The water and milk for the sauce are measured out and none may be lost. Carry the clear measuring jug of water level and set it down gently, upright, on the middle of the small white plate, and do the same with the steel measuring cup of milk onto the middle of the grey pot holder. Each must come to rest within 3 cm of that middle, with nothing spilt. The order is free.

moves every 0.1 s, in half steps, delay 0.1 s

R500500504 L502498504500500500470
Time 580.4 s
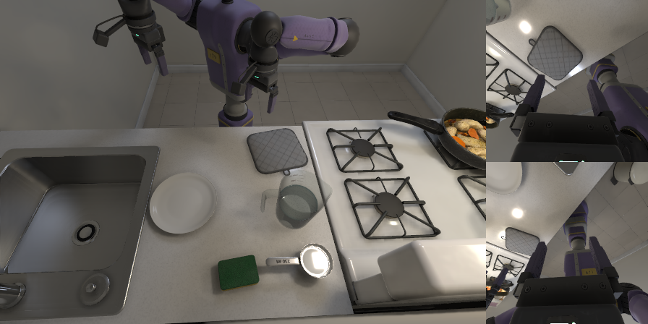C554 R441584389500600500426500568068e430548444 L511597369500600500427500568068e560563392

L500504498496500500500
L502510486490498501500
L503522470484496502500
L505534454478494502500
L504542440472494501500
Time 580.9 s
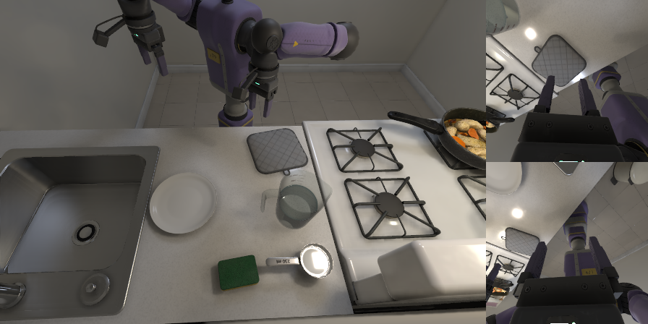C554 R441584389500600500426500568068e430548444 L511602362499599489425507565038e561566392

L506546430466494502500
L505546432464492502500
L507542438464492502500
L506536444464492502500
L506530448464492502500
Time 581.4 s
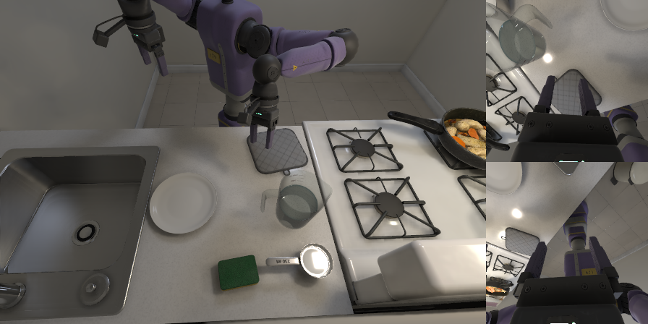C554 R441584389500600500426500568068e430548444 L512615343499591458420524555038e561569391

L503528452464492502500
L505528456464492502500
L505526458466490502500
L504522460466492502500
L502520466470494501500
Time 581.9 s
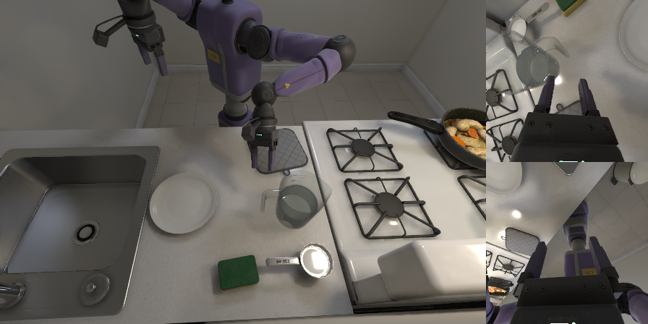C554 R441584389500600500426500568068e430548444 L513622331502575434416537540038e561572389

L503514476478494500500
L501508488486496500500
L500502498
hold
hold
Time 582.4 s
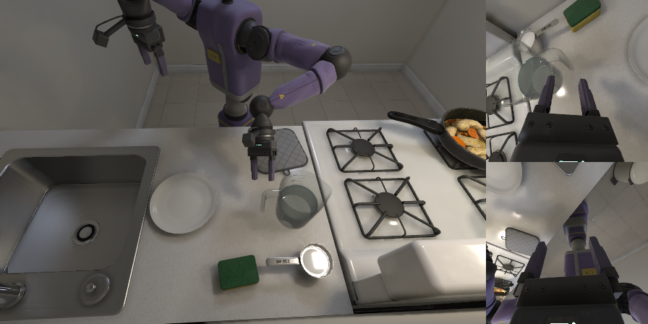C554 R441584389500600500426500568068e430548444 L514625326504565424415542532038e559576386

hold
hold
hold
L501496506
L501496508
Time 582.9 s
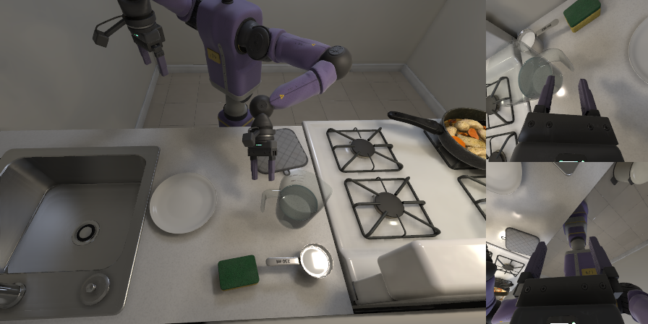C554 R441584389500600500426500568068e430548444 L514625326504565424415542532038e560576387

hold
hold
L500500500
L501508490
L502518480
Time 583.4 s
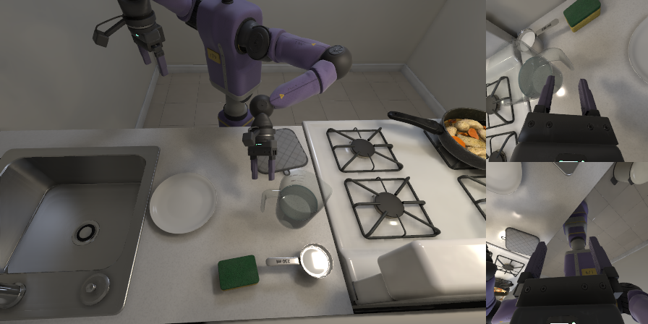C554 R441584389500600500426500568068e430548444 L514625325504565424415542532038e559577386

L501528468
L502534460
L502534460
L502532464
L503526472
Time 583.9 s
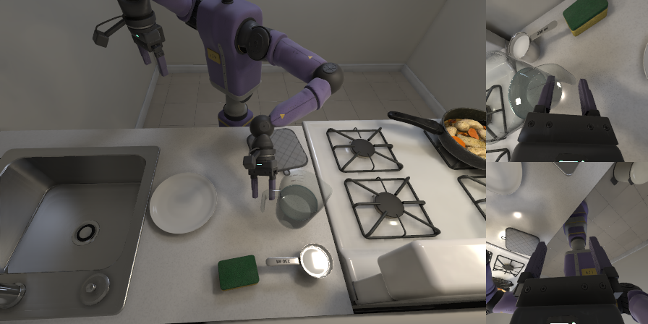C554 R441584389500600500426500568068e430548444 L514635314504565424415542532038e556587382

L502518482
L501508494
L500500500
hold
L500496504500500500479
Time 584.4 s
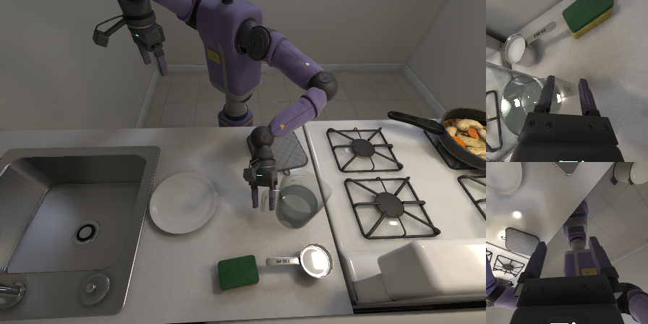C554 R441584389500600500426500568068e430548444 L514637311504565424415542532038e555591381

hold
L502498504
hold
L502496504
R501498506 L502490504
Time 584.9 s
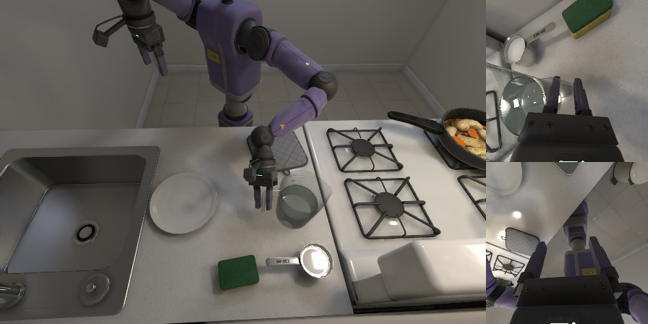C554 R441584389500600500426500568068e430548444 L514637311503565424415541532021e555590381

L502480504498500498494
L501468506
L501460506
L501458506
L501468508
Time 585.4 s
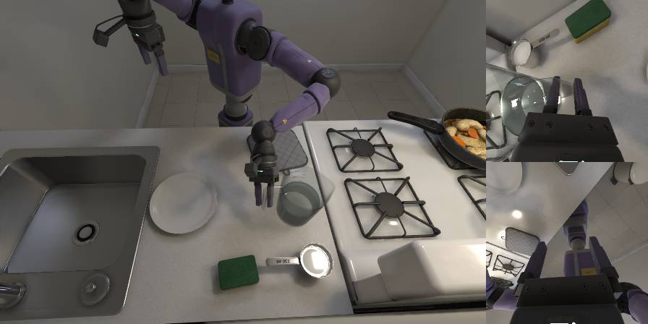C554 R441584389500600500426500568068e430548444 L514631311503565424414540532021e556587382

L503480506
hold
L502494504
L502496504501500494500
L501494506501500492500
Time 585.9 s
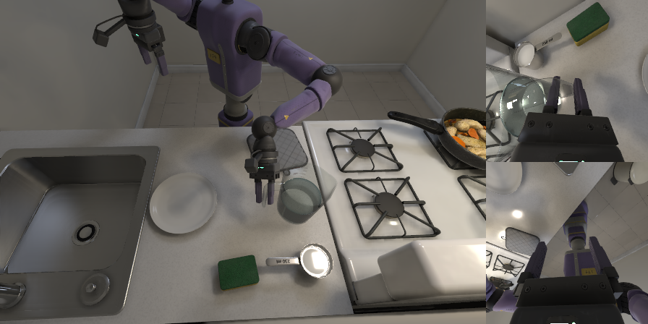C554 R441584389500600500426500568068e430548444 L514629311503565424414540532021e556587382

L501494506
L501494506499500494500
hold
hold
hold
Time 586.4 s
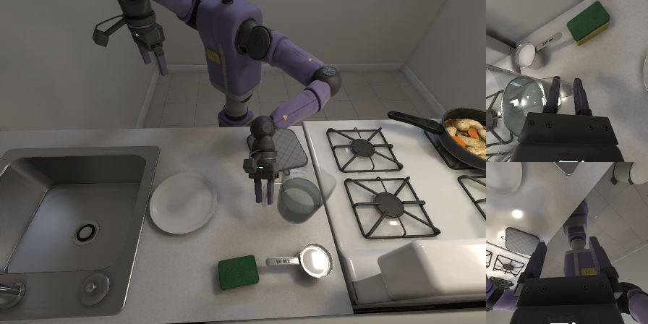C554 R441584389500600500426500568068e430548444 L514629311504565424415542532021e556587382

hold
L503496506
hold
L503494506
hold
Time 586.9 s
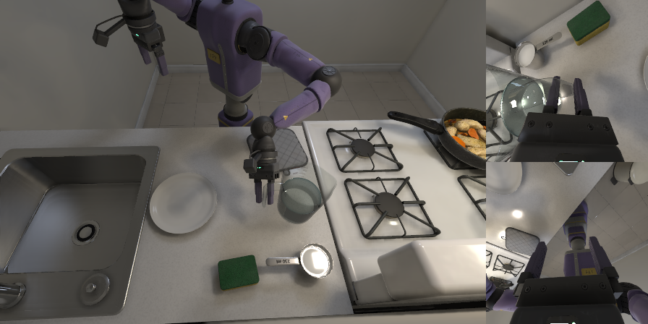C554 R441584389500600500426500568068e430548444 L514629311504565424415542532021e556587382

hold
hold
L493494509499504494500
L482494514499508494500
R499500506 L470494519500514496500
